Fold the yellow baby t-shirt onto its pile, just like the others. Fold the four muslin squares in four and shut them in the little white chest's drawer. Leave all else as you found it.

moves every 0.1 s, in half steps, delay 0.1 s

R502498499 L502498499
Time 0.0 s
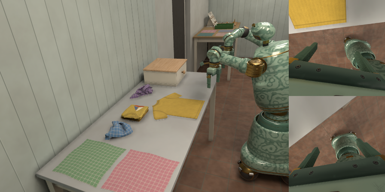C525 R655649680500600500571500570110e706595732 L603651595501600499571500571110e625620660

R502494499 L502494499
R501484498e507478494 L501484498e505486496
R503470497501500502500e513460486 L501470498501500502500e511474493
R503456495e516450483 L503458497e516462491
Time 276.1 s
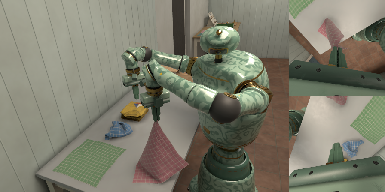C525 R479619504502600495406500467000e492580576 L500619447499600505594499533002e552581397

R500498500
R500498500500500500500
hold
hold
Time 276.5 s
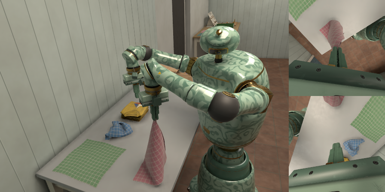C525 R479619505502600495406500467000e492580576 L499618447499600505594500533002e552581397

hold
R502498501 L502500499
hold
L502498501
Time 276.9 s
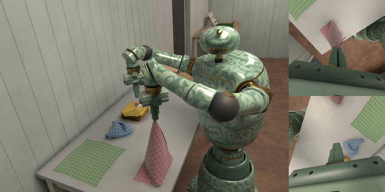C525 R479619505502600495406500467000e492580576 L499619447498600505594500533002e552581397

L502498501
hold
hold
hold
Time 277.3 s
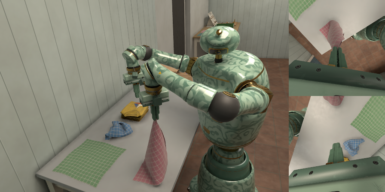C525 R479619505502600495406500467000e492580576 L500619447498600505594500533002e552581397

hold
hold
hold
hold
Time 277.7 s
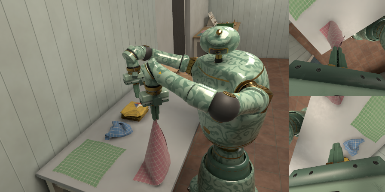C525 R479619505502600495406500467000e492580576 L500618447498600505594500533002e552581397

hold
hold
hold
hold
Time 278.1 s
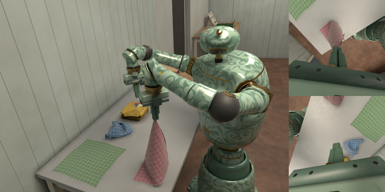C525 R479619505502600495406500467000e492580576 L500618447498600505594500533002e552581397

hold
hold
hold
hold
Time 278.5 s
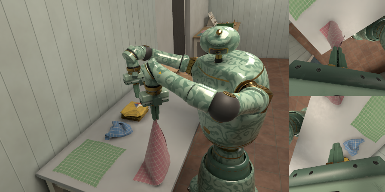C525 R479619505502600495406500467000e492580576 L500618447498600505594500533002e552581397

hold
hold
hold
hold
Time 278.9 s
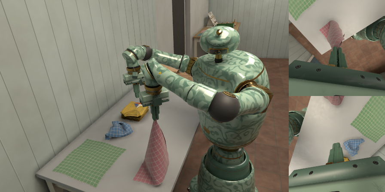C525 R479619505502600495406500467000e492580576 L500618447498600505594500533002e552581397

R510514499491502498500
R520530497484504496510
R524540496479506493507
R525542493478506494503
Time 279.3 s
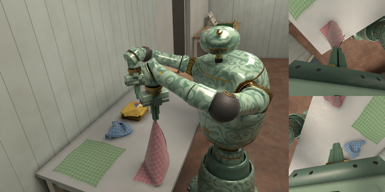C525 R482623504504599488405500469009e491586581 L500618447498600505594500533002e552581397

R528546488475506492500
R531548485475506492503
R535550484473508491500
R537550482471508491504
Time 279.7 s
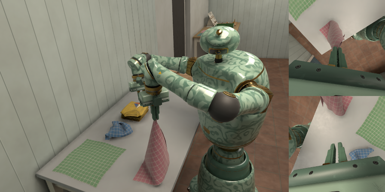C525 R487633501507595470404499474008e491598589 L500618447498600505594500533002e552581397

R538550479469508492500
R539552475467508492500
R541554468467510492500
R544552463467510492500
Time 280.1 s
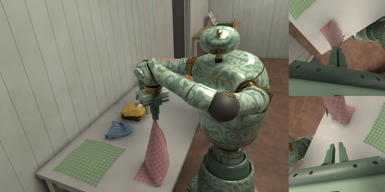C525 R495644496510585449402499480012e494613596 L500618447498600505594500533002e552581397

R544550457467510494500
R545546453468510496504
R542544449470510496500
R539544446469508494500
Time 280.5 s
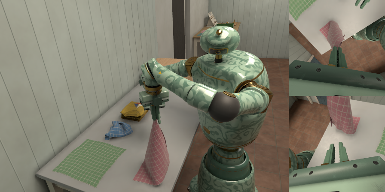C525 R505656485508569428401499489016e498628596 L500618447498600505594500533002e552581397

R533542447469508494500
R527540447470510496500
R519540449475510499500
R513538449481506499500
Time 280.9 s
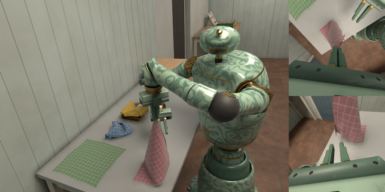C525 R510665474505553415400500495016e504645593 L500618447498600505594500533002e552581397

R507534450485504498500
R503532451487504499500
R499528457490504501500
R496522462492504500500
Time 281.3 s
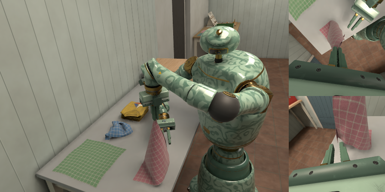C525 R511672464503544410400500497016e509655585 L500618447498600505594500533002e552581397

R498512476494502500500
hold
hold
R501500502
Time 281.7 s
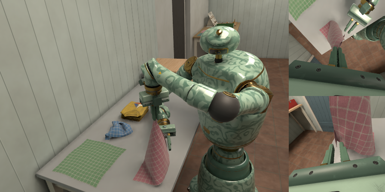C525 R511673461502542409400500498016e510657583 L500618447498600505594500533002e552581397

R502502499
R506508490
R509514479
R506518469
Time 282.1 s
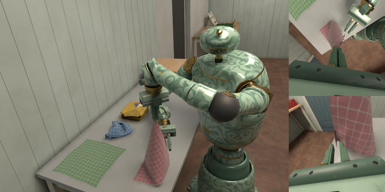C525 R512675459502542409400500498016e510658581 L500618447498600505594500533002e552581397

R503518466
R502516468
R502510477
R500506485
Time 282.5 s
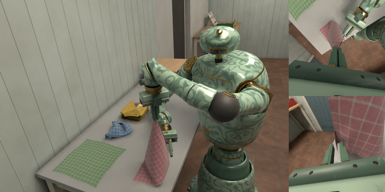C525 R512678452502542409400500498016e511661575 L500619447498600505594500533002e552581397

R499504490
hold
hold
hold
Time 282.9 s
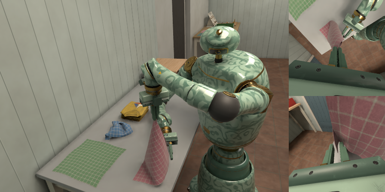C525 R512679451502542409400500498016e511661573 L500619447498600505594500533002e552581397

hold
hold
hold
hold
R502498499500500500483
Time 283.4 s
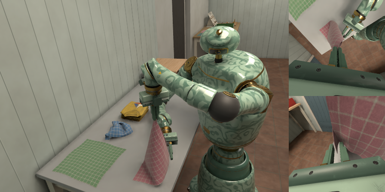C525 R512679451502542409400500498016e511661573 L500618447498600505594500533002e552581397

hold
hold
hold
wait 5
R504496505504502499500 L496500501500494500500e496504501
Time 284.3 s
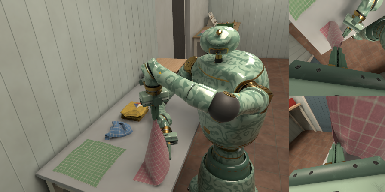C525 R512679451502542409400500498002e511661573 L500618447498600505594500533002e552581397

R505494511506504500500 L492498502500486500500e493504504
R506494515508506500500 L492498502500480500500e495498504
R506492515510506499500 L492498502500478500500
R506490515510506499500 L490498503498478501500
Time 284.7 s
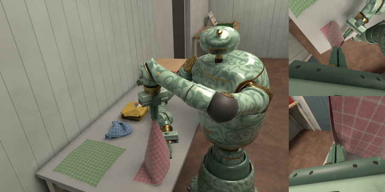C525 R513678453499546411400501501002e512661574 L498618447498600505590499543002e551580398

R507490517511506501500 L490500501498478501500
R507490519511506501500 L488500501501476502500
R507490519510506499500 L488498503501474502500
R507488519512506499500 L490498503500474500500
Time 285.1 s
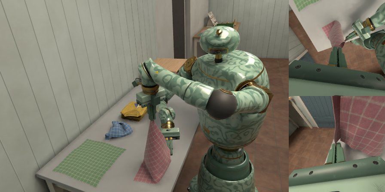C525 R514676457495554416400500506002e512661574 L495618448497600504580500560002e550579399

R508486521512506499500 L488498503500472500500
R508486521512506499500 L488498501500472500500
R508486521512508499500 L488498501500472500500
R506486523513508501500 L488498501500470500500
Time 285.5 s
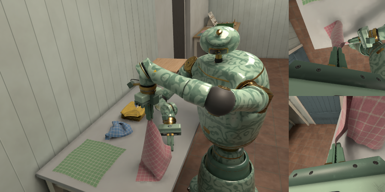C525 R515673461493560420400501510002e510660574 L493618448497600503568500573002e550576401

R505484528513508501500 L488498501500470500500
R502484531514508498500 L488498503500468500500
R500482531514506498500 L488500503500468500500
R498480532514506498500 L488498501498468501500
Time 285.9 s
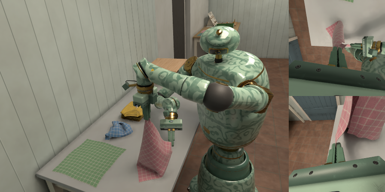C525 R516669468488568428401500516002e507657574 L490618448496600502547500588002e549574404

R498480532514508498500 L488498501500466500500
R498478532515508496500 L488498503500466500500
R496478532515508496500 L488500501500466500500
R493476535515508496500 L488498503500466500500
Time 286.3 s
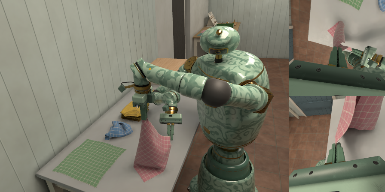C525 R516665474486574435402500521002e503651574 L487618449496600501527500596002e548571407

R490476538515508496500 L490498503500464500500
R490474538516508498500e476462504 L490498503500464500500
R489474536516510498500 L490498501500464500500
R490472534515510496500 L492498500500464500500
